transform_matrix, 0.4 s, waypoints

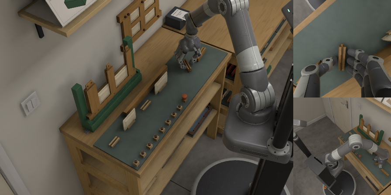R 449 -387 52, 7 6 -100, 81 58 9, 29, tips 0 -27 176, 30 25 178, 0 25 178, -30 25 178. Base. Camera 113 1133 1505, 24 -62 -75, -95 -31 -5
matrix: -0.578 0.812 0.073 0.449 0.816 0.576 0.057 -0.387 0.005 0.093 -0.996 0.052; gripper: 0.029; thumb: 0.000 -0.027 0.176; index: 0.030 0.025 0.178; middle: 0.000 0.025 0.178; ring: -0.030 0.025 0.178
base: 0.000 0.000 0.000

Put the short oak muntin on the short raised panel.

matrix: -0.578 0.813 0.075 0.449 0.816 0.575 0.056 -0.386 0.003 0.094 -0.996 0.039
